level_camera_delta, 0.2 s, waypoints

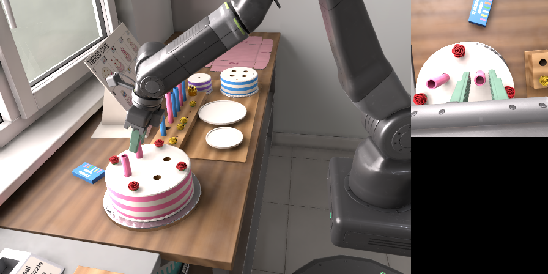R -198 478 743, -33 94 8, 23 0 97, 30. Base. Camera 612, -3 53 84, 100 6 0

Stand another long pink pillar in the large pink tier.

R500490501500500500500 B500500500
